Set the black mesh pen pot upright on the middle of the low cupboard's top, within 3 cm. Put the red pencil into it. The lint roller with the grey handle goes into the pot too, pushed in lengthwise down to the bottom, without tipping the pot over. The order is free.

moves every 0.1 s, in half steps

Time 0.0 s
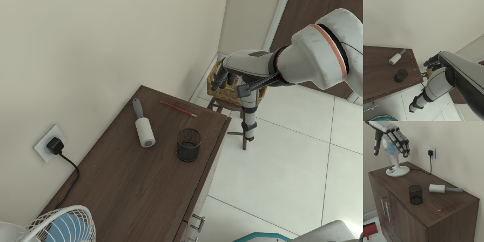C553 R535615348500600500464500593136t521485675i530648677m506649678r482650673l460647646e633564257

R503500500
R499504502t500506501i500494501m500494500r500494500l500496502
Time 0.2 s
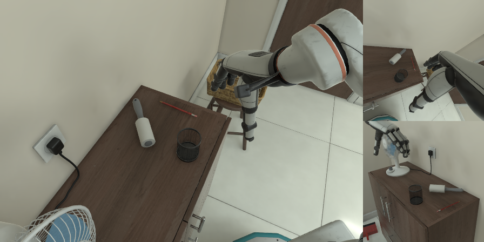C553 R535615348500600500464500593136t521485675i530648677m506649678r482649673l460647646e633564257

R493514505t500511501i500489501m500488500r500488500l500492504
R487530510501500498500t500508501i500494501m500489500r500489500
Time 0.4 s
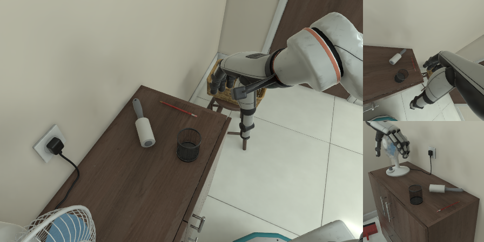C553 R533618349500600500463500593125t521493677i530639678m506640678r482640673l460641649e632564257

R480544515t500505500i500496500m500495500r500495500
R470562522501500498500t500504501r500498500l501498501
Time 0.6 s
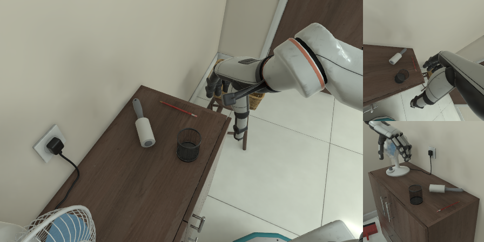C553 R531623351501600501463500593121t521495677i530638678m506638678r482638673l460639650e630563259

R461580525501500498500t500514502i500492501m500498500
R457588527t500501500i500501500m500499500l500502499
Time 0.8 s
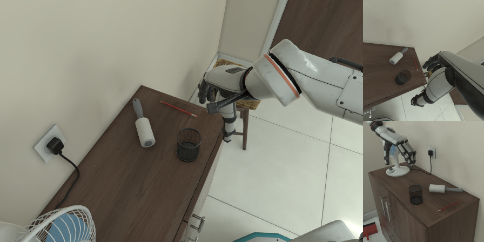C553 R526632354502600501464500593111t521503678i530634679m506637678r482637673l461638650e626562262

R453594529t500507500i500497500m500497500l500499500
R455594530t500494499i500502499m500499500l500502499
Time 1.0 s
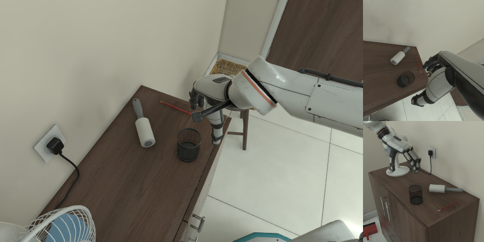C553 R521643358502600500464501593111t521503678i530634679m506635678r482637673l461638650e620562267

R456592529m500501500l500497502
R463578524t500494499m500501500l501497502
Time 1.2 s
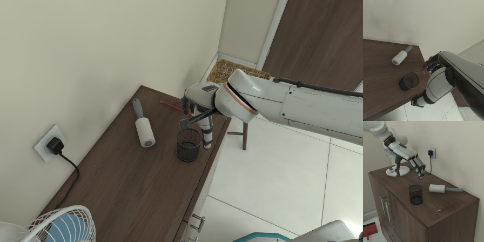C553 R516653361503600500463501593116t521498677i530636678m506636678r482637673l461638650e614562272

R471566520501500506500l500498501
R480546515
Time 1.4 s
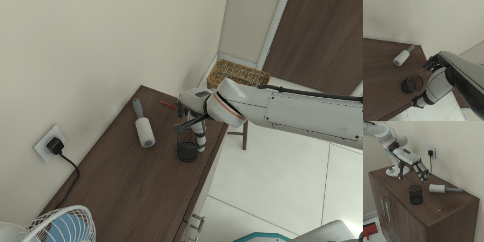C553 R512660363501600500463501593118t521497677i530636678m506636678r482637673l461635652e609562275

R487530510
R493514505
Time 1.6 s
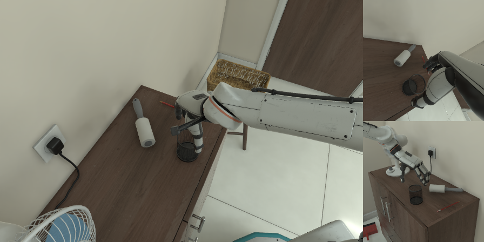C553 R511663364501600500464500593118t521497677i530636678m506636678r482637673l461635652e606562277

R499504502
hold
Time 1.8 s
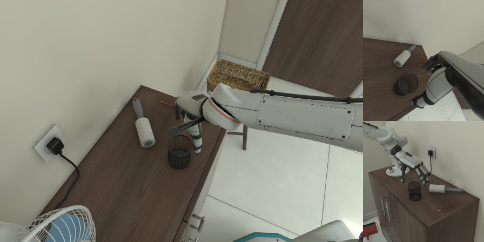C553 R511663364500600500463500593118t521497677i530636678m506636678r482637673l461635652e606562278

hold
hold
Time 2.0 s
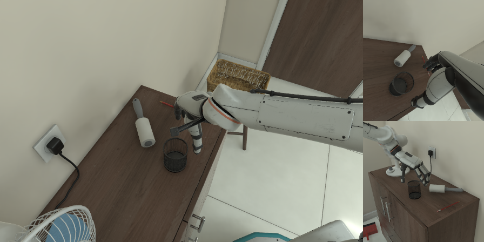C553 R511663364500600501463500593118t521497677i530636678m506636678r482637673l461635652e606562278

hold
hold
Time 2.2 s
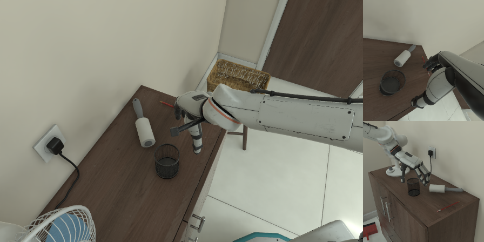C553 R511663364500600501464500593118t521497677i530636678m506636678r482637673l461635652e606562278

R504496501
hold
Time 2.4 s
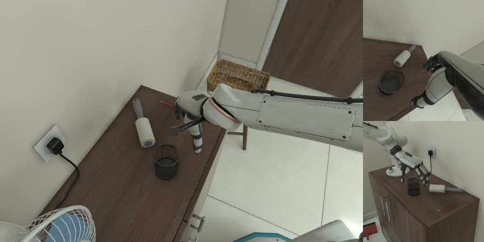C553 R511663364500600501464500593118t521497677i530636678m506636678r482637673l461635652e606562277

hold
R501498498
R496504492500498500500
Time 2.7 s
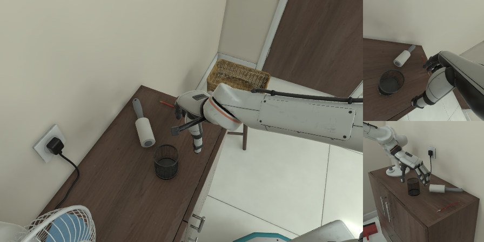C553 R511663364500600501464500593118t521497677i530636678m506636678r482637673l461635652e606562277

R489512486500496500500
R476526475499492502500
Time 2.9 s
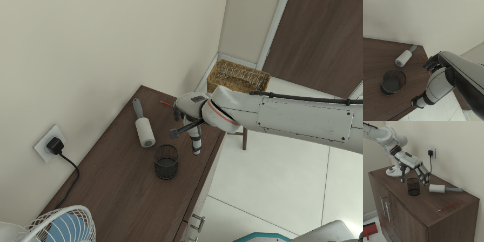C553 R509664362500600501462500593118t521497677i530636678m506636678r482637673l461635652e605563278

R465538467499488502500
R459546459500486500500
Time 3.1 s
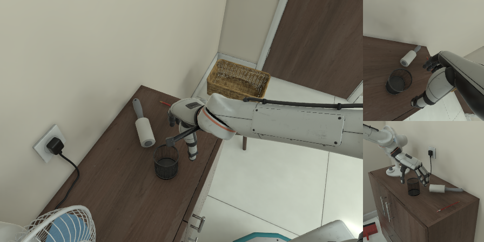C553 R505669359500600500458500591118t521497677i530636678m506636678r482637673l461635652e603563279

R456546456500484500500
R457546457499484502500
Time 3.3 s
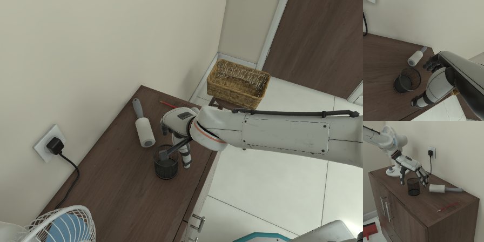C553 R500674354501600500452500588118t521497677i530636678m506636678r482637673l461635652e600564280

R462540464499488502500
R473528473499492502500
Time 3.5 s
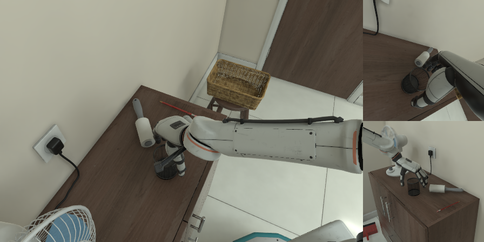C553 R496679350501600500448500586118t521497677i530636678m506636678r482637673l461635652e596564281

R483516483499494502500
R494506492
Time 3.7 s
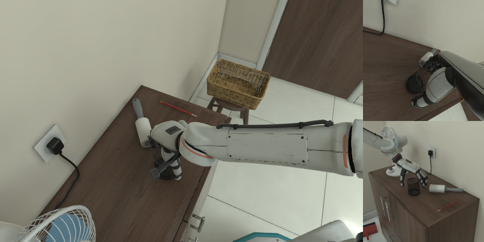C553 R493681348501600500446501584118t521497677i530636678m506636678r482637673l461635652e595565281

R500500497500498503500
hold
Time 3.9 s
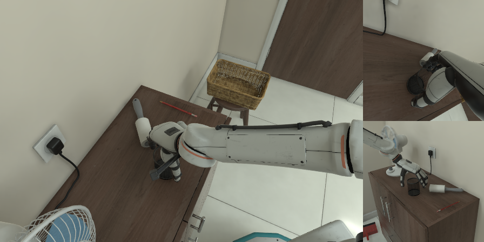C553 R493681348500600500446500584118t521497677i530636678m506636678r482637673l461635652e595565281

hold
Rt500503500i500497500m500497500r500497500l500496502
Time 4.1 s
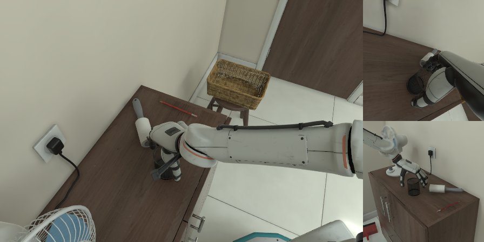C553 R493681348500600500445500584118t521497677i530636678m506636678r482637673l461635652e595565281

Rt500509500i500491500m500492500r500492500l500491503
Rt500512500i500488500m500488500r500488500l500489503
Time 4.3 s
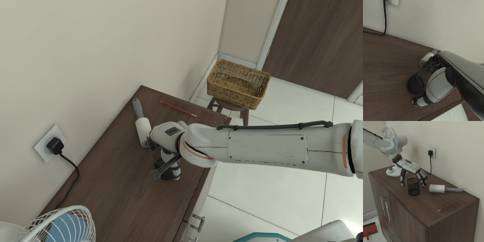C553 R493681348500600500445500584106t521503677i530630678m506631678r482631673l461628655e595565281

Rt500512500i500488500m500488500r500488500l500491501
Rt500512500i500488500m500488500r500488500l500490500
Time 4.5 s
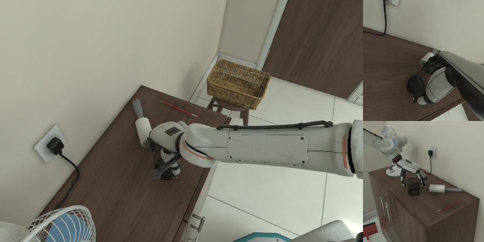C553 R493681348500600500446500584090t521511677i530622678m506622678r482623673l461621655e595565281

Rt500511500i500488500m500488500r500488500l500489500
Rt500510500i500488500m500488500r500488500l500489500
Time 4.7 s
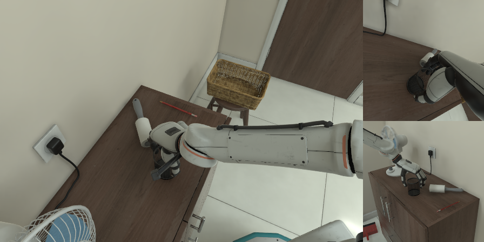C553 R493681348500600500446500584075t521518677i530614678m506614678r482615673l461613655e595565281

Rt500510500i500489500m500488500r500488500l500496500
Rt500499500i500500499m500501500r500495500
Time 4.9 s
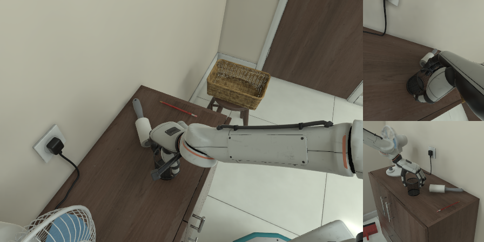C553 R493681348500600500446500584072t521517677i530611678m506611679r482607673l461610655e595565281

Rt500506499i500500499m500501499
Rt501513499i500497500m500500499
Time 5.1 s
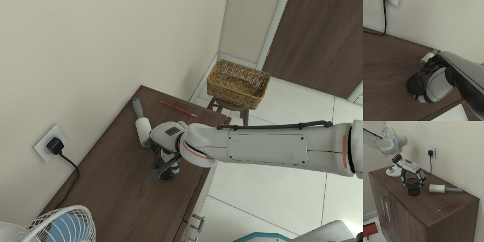C553 R493681348500600500446500584073t521518676i530613677m506613678r482608673l461611655e595565281

Rt501515499i500493500m500497499
Rm500496499
R501492498t500514499i499489499m500492499r500498500l500497500
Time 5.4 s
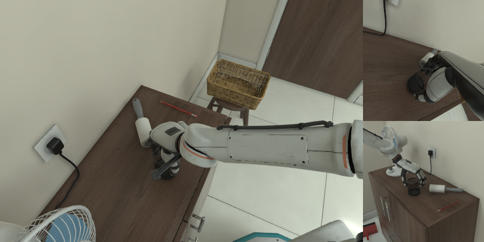C553 R493681348500600500446500584072t522520677i530613678m506614678r482608673l461611655e595565281

R500486497502498501500
R496478492507490504500t501515498r500498500
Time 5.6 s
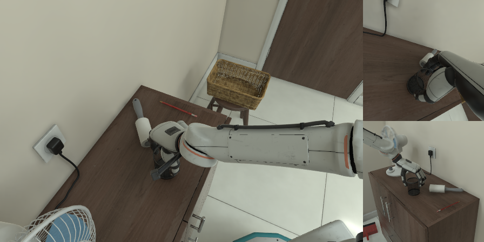C553 R493680347499600500445499584071t521520677i530612678m505612678r482606673l461609655e595565281

R490472487512482507500m500494499
R482470478517472514500
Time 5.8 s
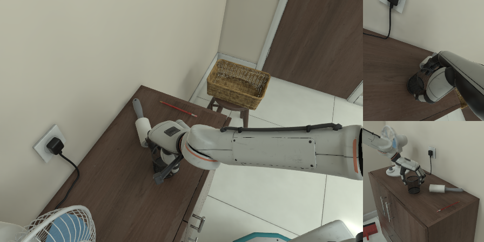C553 R491677346497600505440494579071t522520677i530612678m505612678r482606673l461608655e598564279

R474472471517462517500
R471480466515456517500
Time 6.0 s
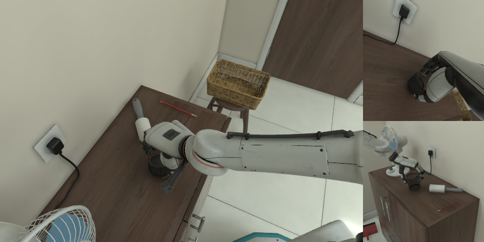C553 R488674344490599511430485569071t522520677i530612678m505612678r482606673l461608655e601563277

R468486469510456516500
R473492476506464512500
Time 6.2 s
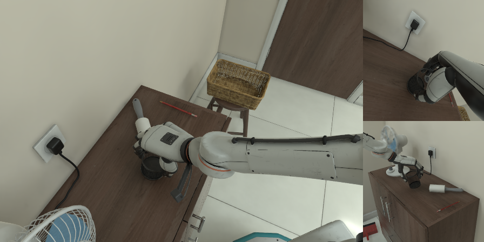C553 R484673340482597514420477556071t522520677i530612678m505612678r482606673l461608655e603563277

R484494485502478507500
R495500491497486503500
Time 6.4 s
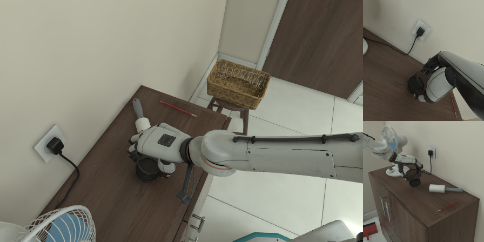C553 R481672339479597513416475548071t522520677i530612678m505612678r482606673l461608655e603563277

R498502493497490500500
R495500493497490500500
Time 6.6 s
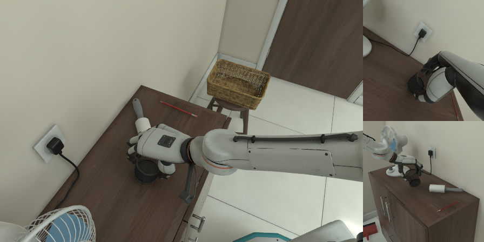C553 R481673337477597512414474544071t522520677i530612678m505612678r482606673l461608655e602563278

R492496494497488500500
R492496494497488500500
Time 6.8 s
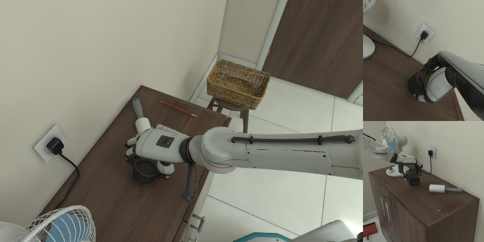C553 R479673337476597510412474540071t522520677i530612678m505612678r482606673l461608655e602563278

R494496495498490499500
R494496495499490502500
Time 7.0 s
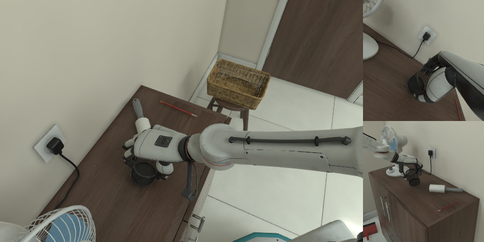C553 R478673336477597509410475537071t522520676i530612678m505612678r482606673l461608655e601563279

R492496494499490502500
R492496494499488502500t500516498m501494499
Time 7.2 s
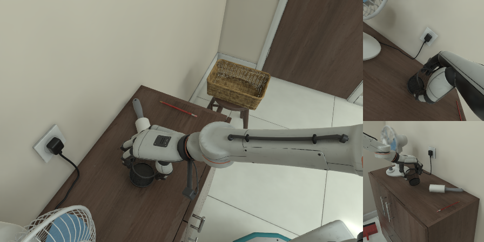C553 R477673335476597508409475533071t522520676i530612678m505612678r482606673l461608655e600564280

R481498485498476499500
R469500478498462493500
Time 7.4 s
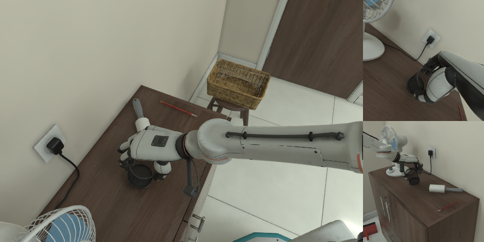C553 R475672334476597505407475526071t521520676i530612678m506612678r482606673l461608655e598564281

R462504474497454487500
R460508473497450482500
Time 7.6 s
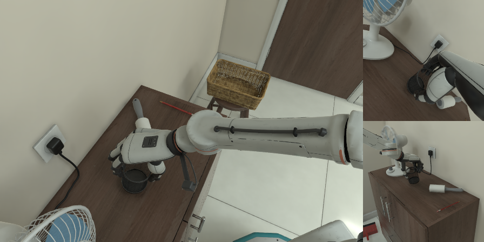C553 R471673330480598501402480509071t521520676i530612678m506612678r482606673l461608655e593566285

R462514474501452477500
R468520479503460477500
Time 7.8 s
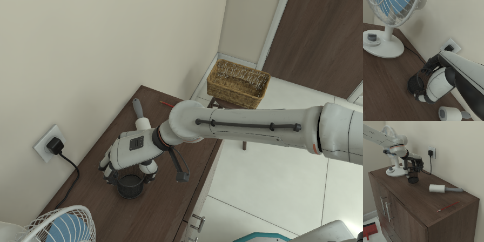C553 R467675327490599498401489490071t521520676i530612678m506612678r482606673l461608655e585569289

R477524484504470483500
R489520488503482490500
